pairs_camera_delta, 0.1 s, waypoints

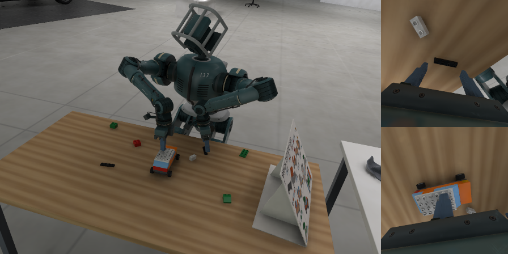R -123 92 1283, -7 86 51, 23 -48 85, 0. L 77 87 1422, 12 84 52, -12 -51 85, 79. Base. Camera 828, 7 -86 -50

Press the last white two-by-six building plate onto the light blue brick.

R: rotation rx=+0.1 ry=+0.0 rz=-0.1 | L: position x=-2 y=+18 z=+11 rotation rx=+0.0 ry=+0.0 rz=+0.0
